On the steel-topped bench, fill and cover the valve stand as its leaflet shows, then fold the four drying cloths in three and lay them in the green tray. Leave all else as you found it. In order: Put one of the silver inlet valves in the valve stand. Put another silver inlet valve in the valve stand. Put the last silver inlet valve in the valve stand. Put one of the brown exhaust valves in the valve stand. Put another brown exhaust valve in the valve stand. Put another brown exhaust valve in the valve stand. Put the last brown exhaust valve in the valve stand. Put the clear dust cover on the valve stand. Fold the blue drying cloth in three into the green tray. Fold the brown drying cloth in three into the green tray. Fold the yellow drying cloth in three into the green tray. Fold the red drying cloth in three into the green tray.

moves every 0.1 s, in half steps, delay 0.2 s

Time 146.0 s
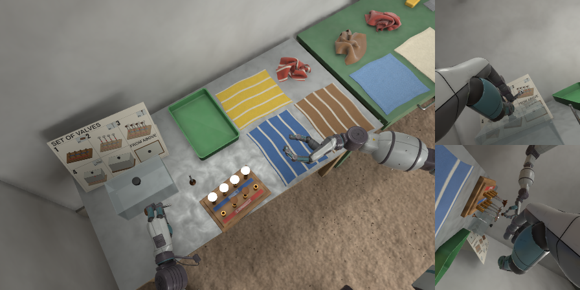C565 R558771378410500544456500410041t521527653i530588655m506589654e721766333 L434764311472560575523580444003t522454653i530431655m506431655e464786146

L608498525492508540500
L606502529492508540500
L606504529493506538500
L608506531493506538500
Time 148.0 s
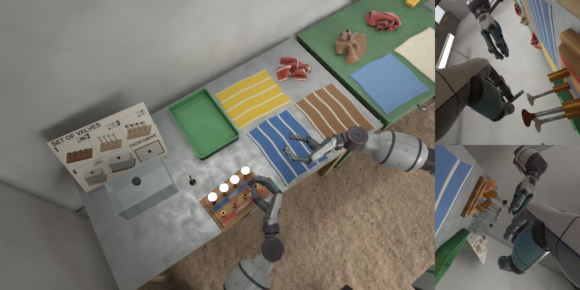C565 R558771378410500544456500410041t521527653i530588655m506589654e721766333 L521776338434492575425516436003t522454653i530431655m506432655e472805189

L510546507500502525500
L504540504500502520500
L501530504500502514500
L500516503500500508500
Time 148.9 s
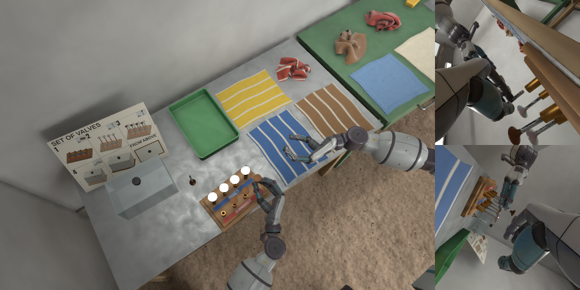C565 R558771378410500544456500410041t521527653i530588655m506589654e721766333 L524786339439477576422499437003t522454653i530431655m506432655e474808188

L499502499
L497504497
L496506499
L496506499
L499508499
L500508500
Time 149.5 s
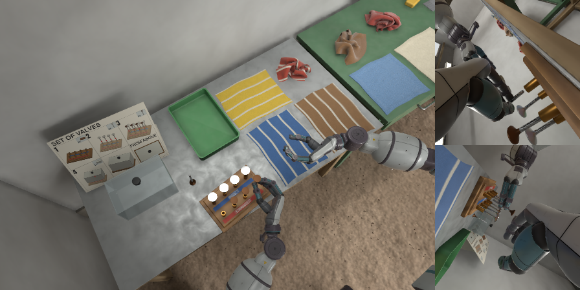C565 R558771378410500544456500410041t521527653i530588655m506589654e721766333 L524787339439477576422499437003t522454653i530431655m506432655e474808187

L500508500
L500508500
L500510500
L500510500
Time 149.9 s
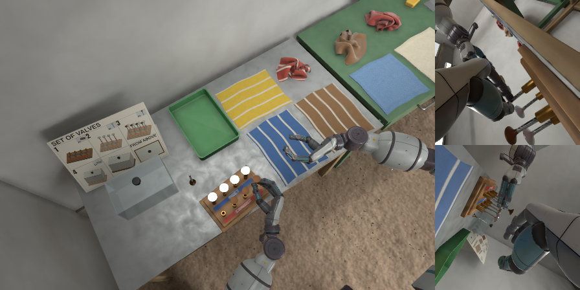C565 R558771378410500544456500410041t521527653i530588655m506589654e721766333 L524788339439477576422499437003t522454653i530431655m506432655e475809186

L500512500
L501512499
L503512500
L500510500
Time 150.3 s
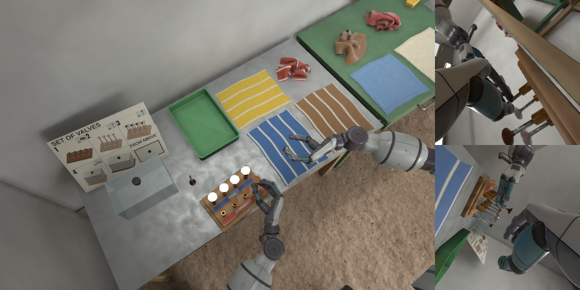C565 R558771378410500544456500410041t521527653i530588655m506589654e721766333 L524791339439477576422499437003t522454653i530431655m506432655e476811186

L500508500
L500506500
hold
hold
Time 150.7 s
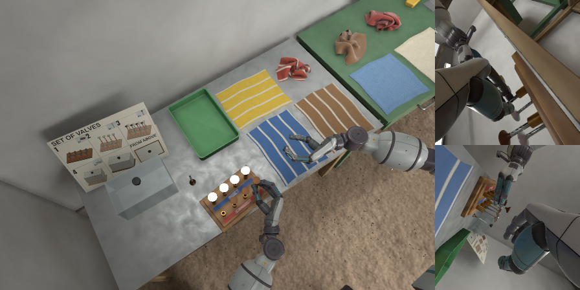C565 R558771378410500544456500410041t521527653i530588655m506589654e721766333 L524793339439477576422499437003t522454653i530431655m506432655e477812185

hold
Lt500494498i500504498m500502499
Lt501500500i500501500m500501500
Lt500501500i500499500m500499500
Li500499500
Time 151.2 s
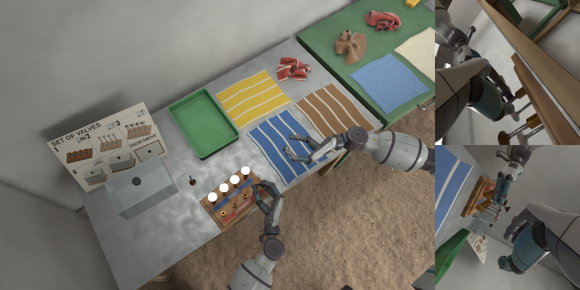C565 R558771378410500544456500410041t521527653i530588655m506589654e721766333 L524793339439477576422499437004t522455653i530431654m505432655e477812185

Lt499500500i500499500m500498500
Lt500501500i500498500m500498500
Lt500505500i500494500m500495500
Lt500508500i500491500m500491500
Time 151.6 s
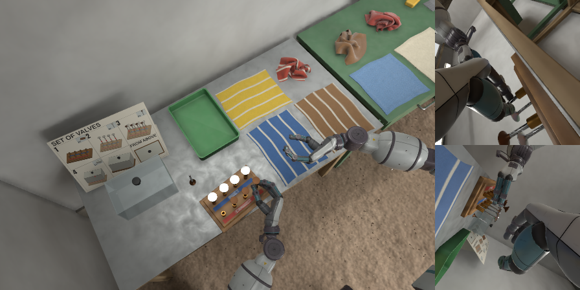C565 R558771378410500544456500410041t521527653i530588655m506589654e721766333 L524793339439477576422499437007t522456653i530429655m506430655e477812185

Lt499511500i500489500m500488500
Lt499509500i500491500m500489500
hold
hold
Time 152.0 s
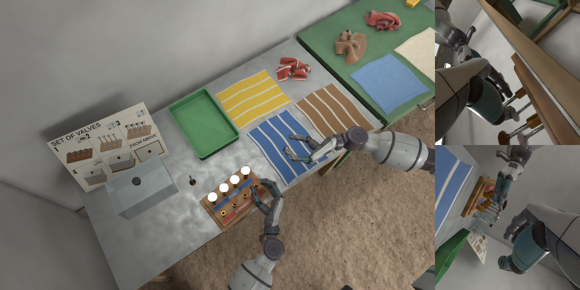C565 R558771378410500544456500410041t521527653i530588655m506589654e721766333 L524793339439477576422499437028t521467653i530418655m505418655e477812185

Li500499500
hold
L501500499
L504500493
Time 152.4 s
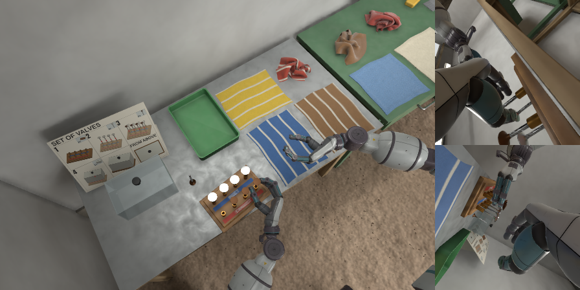C565 R558771378410500544456500410041t521527653i530588655m506589654e721766333 L524793339439477576422499437033t521469653i530415655m505415655e477812185

L510498487e496496496
L516498482e497496494
L520496477
L523496472
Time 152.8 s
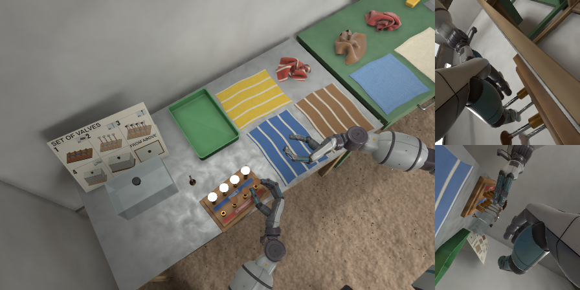C565 R558771378410500544456500410041t521527653i530588655m506589654e721766333 L526792337439477576422499437033t521469653i530415655m505415655e476812184

L524490467
L523482469
L521474473
L520470477
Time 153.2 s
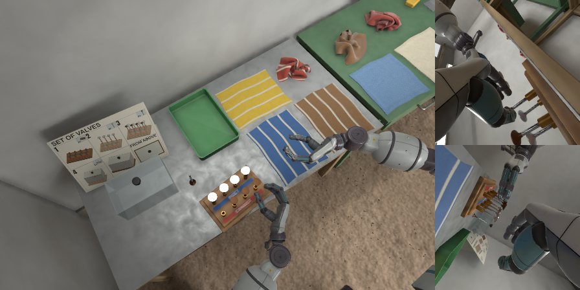C565 R558771378410500544456500410041t521527653i530588655m506589654e721766333 L530791331439477576422499437033t521469653i530415655m505415655e476812182

L516476484
L508486491
hold
hold
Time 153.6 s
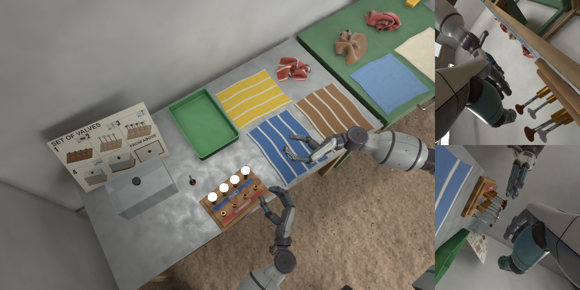C565 R558771378410500544456500410041t521527653i530588655m506589654e721766333 L533786327439477576422499437033t521469653i530415655m505415655e475811182

hold
L493488493497502500500t500498500i500501500m500501500e482476496
L484472487494506497500t501494499i500503499m500502499e467452487
L473454479490512496500t500498500i500501500m500501500e450426473
L467444473489516494500i500501500m500501500e445408462
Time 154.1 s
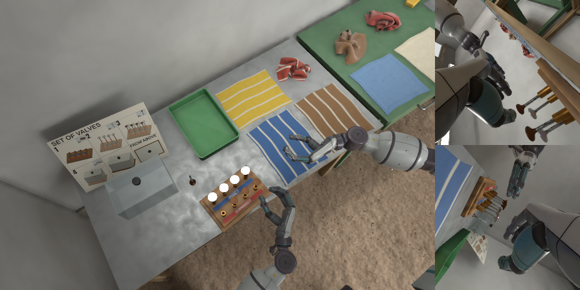C565 R558771378410500544456500410041t521527653i530588655m506589654e721766333 L533784327440478577422498438032t521468653i530416655m505415655e472807181

L462440470486516494500
L458440472486516494500t500501500
L448450476486518494500
L438460478487518493500
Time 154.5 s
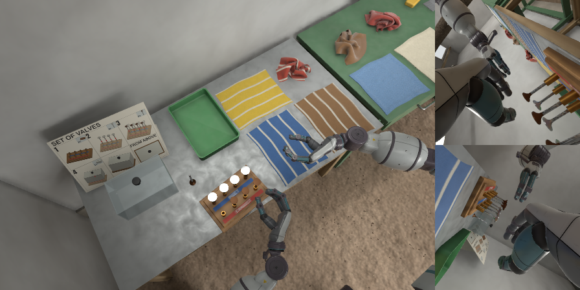C565 R558771378410500544456500410041t521527653i530588655m506589654e721767333 L526774322447487584416497446029t521466653i530417654m506416654e462787173

L429472483489514494500
L425482487489514494500
L424488492489512494500
L424488492490512496500
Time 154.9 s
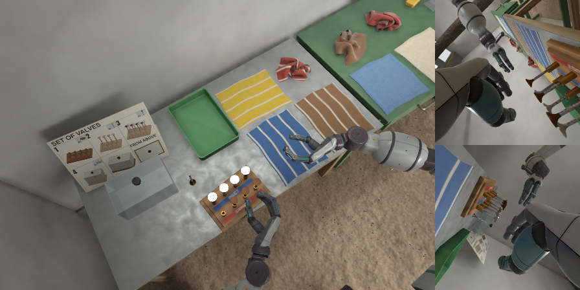C565 R558771378410500544456500410041t521527653i530588655m506589654e721767333 L515767318456496590411496456030t521467653i530417654m506417654e457769159

L432490492492512497500
L439490493492510497500
L446492494492508497500
L450492496493508496500
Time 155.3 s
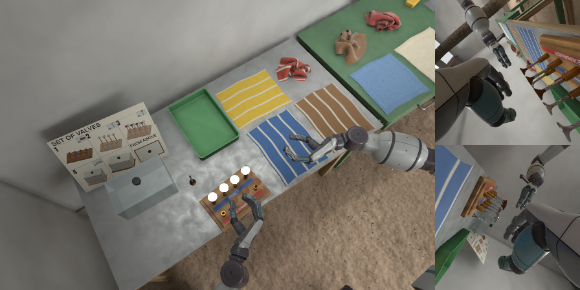C565 R558771378410500544456500410041t521527653i530588655m506589654e721767333 L501766316464503593407496464030t521467653i530417654m506417654e456755149

L455494494494506497500
L458494494494506497500
L453494496492506497500
L448492496492508497500e504436496
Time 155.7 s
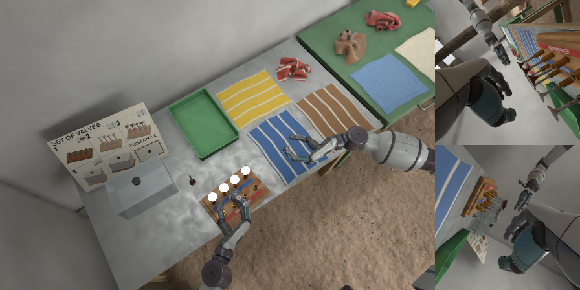C565 R558771378410500544456500410041t521527653i530588655m506589654e721767333 L491764315468507595405496468030t521467653i530417654m506417654e456742146

L441494494492510497500e503450494
Re500498500 L432498495490510496500e504456499
L428496502490510496500e501460510
L429504514489510497500
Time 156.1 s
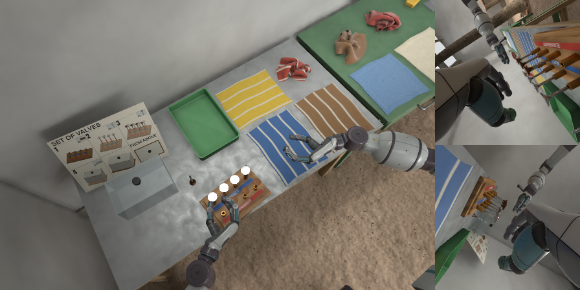C565 R558771378410500544456500410041t521527653i530588655m506589654e721766333 L481763313474513596403497475030t521467653i530417654m506417654e456732145

L435512528489510497500
L445524541492508497500
L453530550494506497500
L461534554496504499500
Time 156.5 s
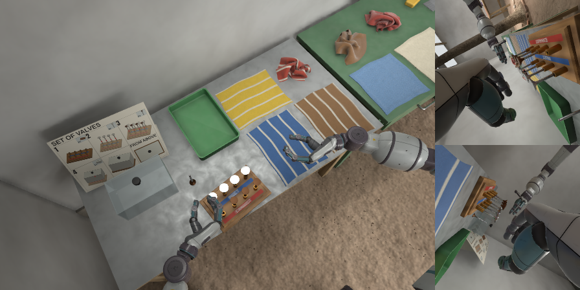C565 R558771378410500544456500410041t521527653i530588655m506589654e721766333 L467765316482520596402498482030t521467653i530417654m506417654e455727152

L465534555496504499500
L465534555496504499500e497502571
L466534554e499506572
L468540552496502499500
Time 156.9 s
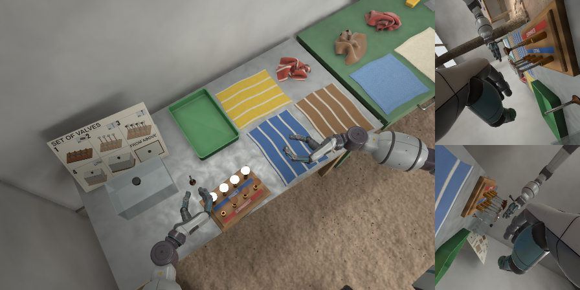C565 R558771378410500544456500410041t521527653i530588655m506589654e721766333 L459772327487523596401499486030t521467653i530417654m506417654e454728166

L473546550496502499500
L480554542
L489560534500500500500
L494562525500500500500
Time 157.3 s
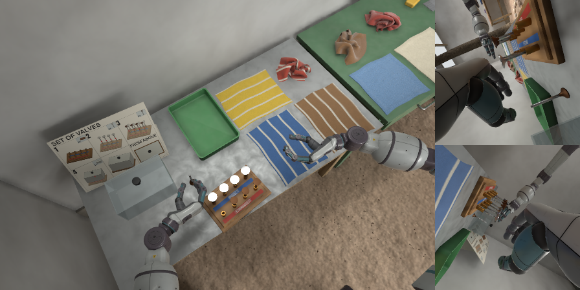C565 R558771378410500544456500410041t521527653i530588655m506589654e721766333 L453780338489526596401500489030t521467653i530417654m506417654e453731180

L499556518
L500548517e501524527
L501544516e503516523
L501536516e503516520
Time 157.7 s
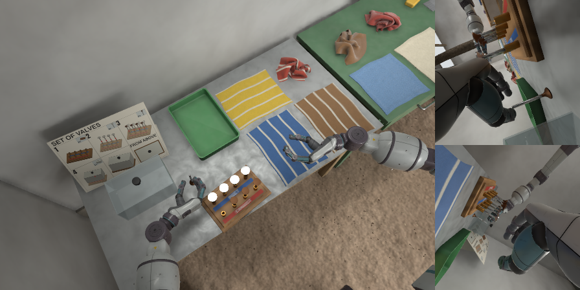C565 R558771378410500544456500410041t521527653i530588655m506589654e721766333 L452792343490526596401500489030t521467653i530417654m506417654e454738186

L501530513
L501520510
L499514507
hold
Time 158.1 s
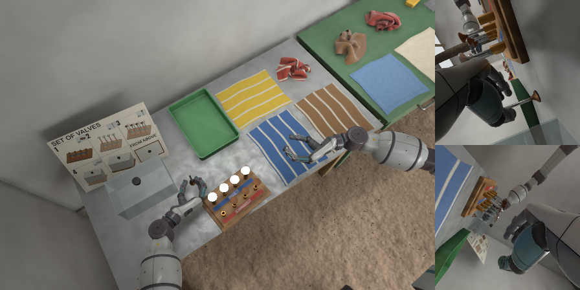C565 R558771378410500544456500410041t521527653i530588655m506589654e721766333 L452799346490526596401500489030t521467653i530417654m506417654e454741190

hold
hold
L500502503t500498500i500501500m500502500
L499504507m500501500
L499506513t501494499i500503499m500502499
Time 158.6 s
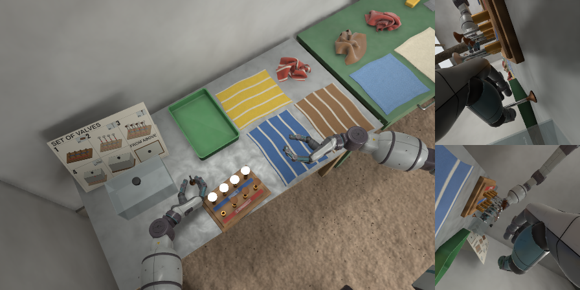C565 R558771378410500544456500410041t521527653i530588655m506589654e721766333 L452800346489526596401500489030t521467653i530417654m506417654e454742191

L497506514t500499500i500502500m500501500
L497506514t500497500m500501500
L497504511t499502501i500499501
L497504508t500499500i499500500
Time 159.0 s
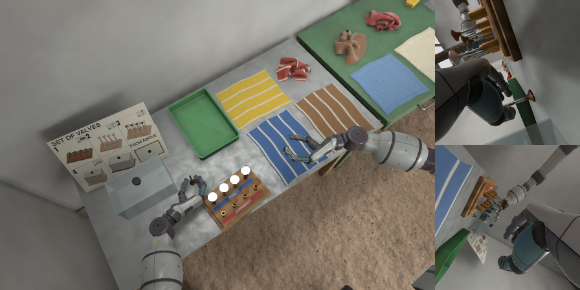C565 R558771378410500544456500410041t521527653i530588655m506589654e721766333 L452801349489526596401500489024t522463653i530420654m506419654e455743194

L497502506t500502500i500500501
L500502503t500501500i500501500
hold
hold
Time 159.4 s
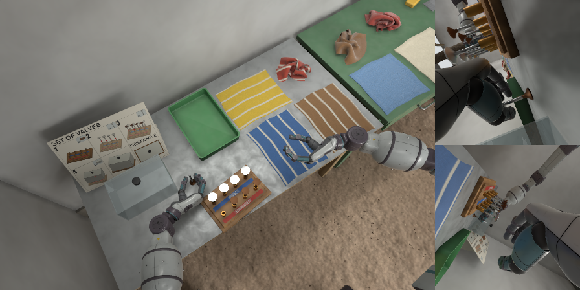C565 R558771378410500544456500410041t521527653i530588655m506589654e721766333 L451802350489526596401500489024t522464653i530419655m506419654e455743195

hold
Lt500498500i500502500m500501500
Lt500495500i500505500m500504500
Lt500495500i500505500
Lt500495500i500505500m500505500
Lt500495500i500505500m500505500
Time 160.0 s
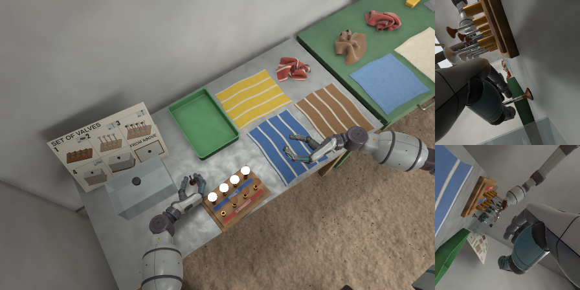C565 R558771378410500544456500410041t521527653i530588655m506589654e721766333 L451802350489526596401500489018t521461653i530424655m506422654e455744195

Lt500496500i500505500m500505500
Lt500495500i500506500m500505500
Lt500495500i500506500m500505500
Lt500498500i500501500m500505500
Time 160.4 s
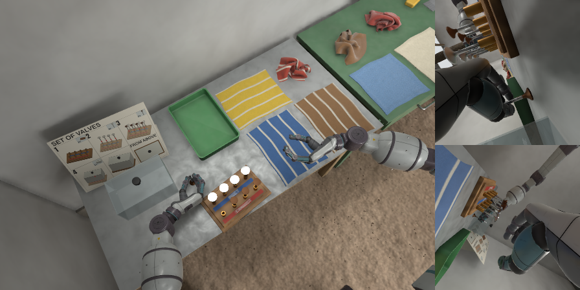C565 R558771378410500544456500410041t521527653i530588655m506589654e721766333 L452802350489526596401500489007t522456653i530429655m506428654e455744195

Lt500500499m500505500
Lt500500499m500505500
Lt500493498i500506498m500500499
Lt501488497i500509497m500500498
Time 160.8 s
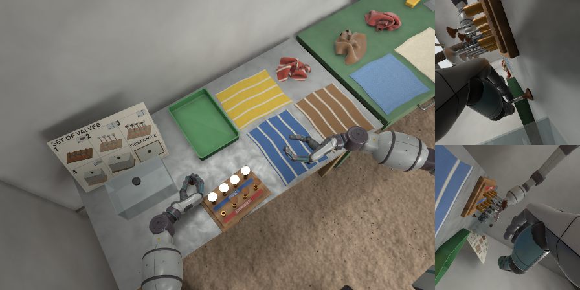C565 R558771378410500544456500410041t521527653i530588655m506589654e721766333 L451802350489526596401500489005t521457653i530430655m505433655e455744195

Lt501484496i500511497m501501498
Lt501486496
Lt501488497m501504499
hold
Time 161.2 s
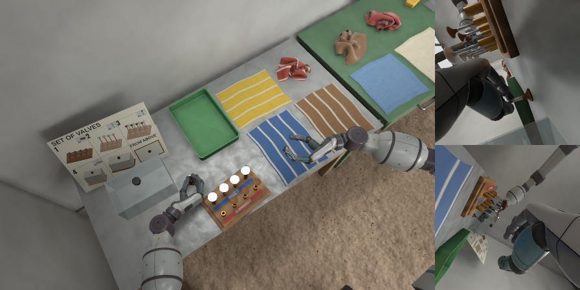C565 R558771378410500544456500410041t521527653i530588655m506589654e721766333 L452802350489526596401500489002t521453653i530431655m506431654e455744195

Lm500504498
hold
hold
L500490497
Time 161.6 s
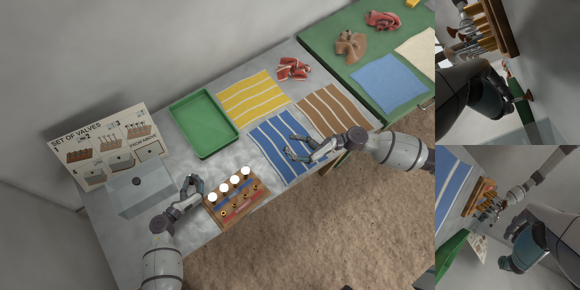C565 R558771378410500544456500410041t521527653i530588655m506589654e721766333 L452802350489526596401500489002t521454654i531432655m506432654e455744195

L500476494
L499458493t502487496
L500446489499500499500t503491497i499508497m500501500
L501430484499498496500t502495498e497458472
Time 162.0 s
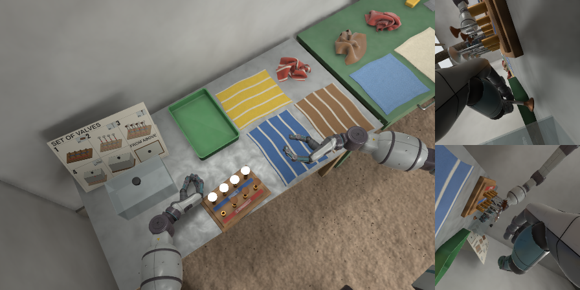C565 R558771378410500544456500410041t521527653i530588655m506589654e721766333 L451798349489526596401500489000t520448652i530436654m506435653e455741193

L503422480500498492500t502494498i499506498e497454469
L501430479500496489500t502492498i499507498m500501500
L500464486
L500490494499500496500
